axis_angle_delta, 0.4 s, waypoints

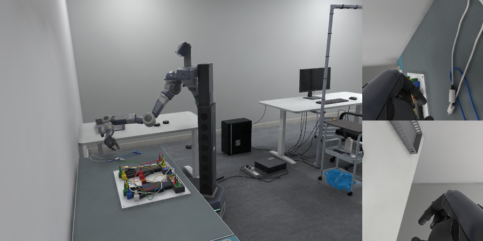R 322 -446 1075, 20 -61 -77, 95 31 1, 12, tips 15 28 124, 15 65 126, 6 44 74, -10 40 67, -21 39 60. L 350 611 840, -73 3 -68, -5 -100 0, 11, tips 15 -28 124, 15 -65 125, 6 -44 74, -10 -40 66, -22 -39 59. Base. Camera -679 2016 1451, 35 -90 -25, -93 -35 -4

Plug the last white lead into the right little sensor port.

right position: 0.0 0.0 0.0; rotation: -0.76 -0.63 -0.16 0.1; gripper: 1.2; thumb: 0.0 0.0 0.0; index: -0.1 0.0 -0.1; middle: 0.0 0.0 0.0; ring: 0.0 0.0 0.0; little: 0.0 0.0 0.0
left position: -1.8 1.1 -3.7; rotation: 0.00 0.79 0.61 11.1; thumb: 0.0 0.0 0.0; index: 0.0 0.0 0.0; middle: 0.0 0.0 0.0; ring: 0.0 0.0 0.0; little: 0.0 0.0 0.0
base: 0.0 0.0 0.0
